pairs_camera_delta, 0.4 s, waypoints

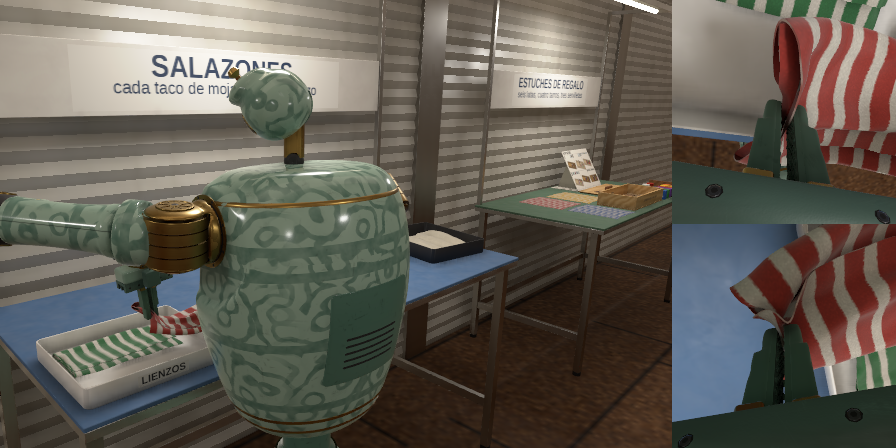R -277 170 1401, -10 98 16, -72 5 -69, 4. L -420 200 1267, 5 95 31, 71 -25 65, 7. Base. Camera 643, 2 -97 -24

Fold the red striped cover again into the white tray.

R: position x=+0 y=+0 z=+1 grip=-2 | L: position x=+0 y=+0 z=+1 rotation rx=-0.1 ry=+0.0 rz=+0.0 grip=-2 | base forward=+1 left=+65 turn_left=+0.0
